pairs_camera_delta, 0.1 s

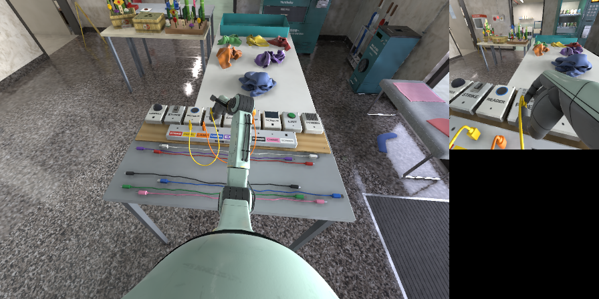R -62 -165 914, -57 43 70, 16 -77 61, 2, tips 23 41 129, 24 69 131, 8 55 75, -14 52 67. Base. Camera 678, 0 -63 -77

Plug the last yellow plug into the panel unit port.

position x=+0 y=+2 z=+1 rotation rx=+0.0 ry=-0.6 rz=-1.5 grip=-2 thumb thumb_x=+1 thumb_y=+7 thumb_z=-3 index index_x=+1 index_y=-7 index_z=-4 middle middle_x=+0 middle_y=+0 middle_z=+0 ring ring_x=+0 ring_y=-1 ring_z=+1 | base forward=+0 left=+0 turn_left=+0.0
